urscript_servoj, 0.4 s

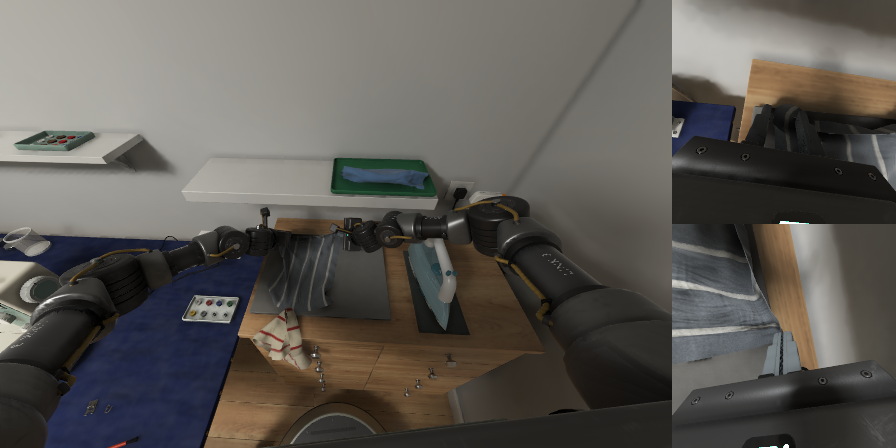R joints 74 20 -111 78 -13 -31 -142, 703 -76 899, 69 32 -64, 70 -10 70, 2. L joints 61 26 -87 77 -19 -38 -88, 721 142 895, 73 -19 -66, -25 -97 0, 35. Torso joints 826. Base. Head -5 45. Camera 131 -7 1524, 70 -6 -71, -9 -100 0
servoj([1.2924, 0.3515, -1.9389, 1.3617, -0.2185, -0.5450, -2.4746]) # right
rq_move(251) # right
servoj([1.0720, 0.4556, -1.5116, 1.3378, -0.3393, -0.6670, -1.5303]) # left
rq_move(174) # left
set_torso([0.826])
set_base([0.000, 0.000, 0.0000])
set_head([-0.0874, 0.7870])

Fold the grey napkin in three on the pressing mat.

rq_move(249) # right
servoj([1.0702, 0.4480, -1.5150, 1.3167, -0.3299, -0.6550, -1.5378]) # left
rq_move(188) # left
set_base([0.000, 0.000, -0.0001])
